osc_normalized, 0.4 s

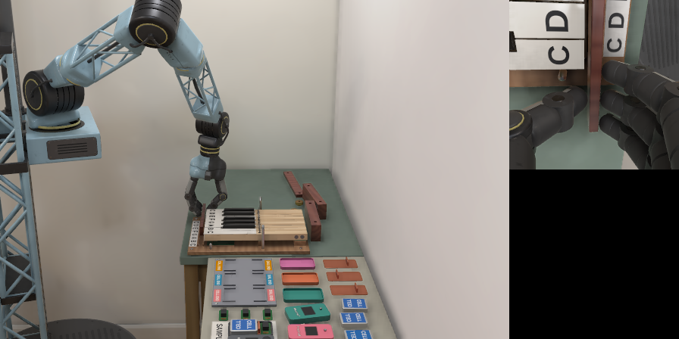R 479 -117 44, -11 4 -99, -94 32 11, 12, tips 0 -19 175, 30 16 178, 0 16 178, -30 17 178. Camera 5 -2009 833, 30 90 -32, 95 -32 0

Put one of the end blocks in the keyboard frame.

[0.010, 0.029, -0.001, 0.000, 0.000, 0.000, 0.80, 0.000, 0.000, 0.000, 0.000, 0.013, 0.000, 0.000, 0.006, 0.000, 0.000, 0.000, 0.000]
